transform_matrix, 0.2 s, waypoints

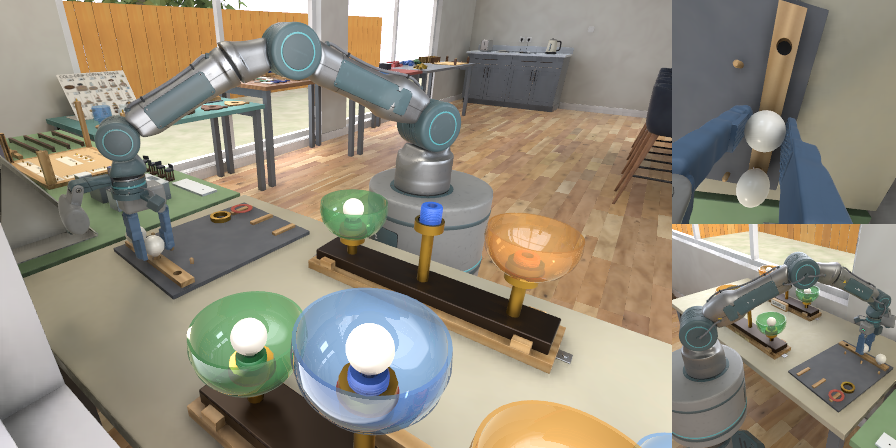R 747 -46 45, 0 0 -100, 96 29 0, 40. Base. Camera 737 805 484, -43 -79 -44, -88 47 1
matrix: -0.294 0.956 0.003 0.747 0.956 0.294 0.001 -0.046 0.000 0.003 -1.000 0.045; gripper: 0.040
base: 0.000 0.000 0.000

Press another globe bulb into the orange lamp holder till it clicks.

matrix: -0.294 0.956 0.005 0.740 0.956 0.294 0.001 -0.037 0.000 0.005 -1.000 0.068; gripper: 0.031
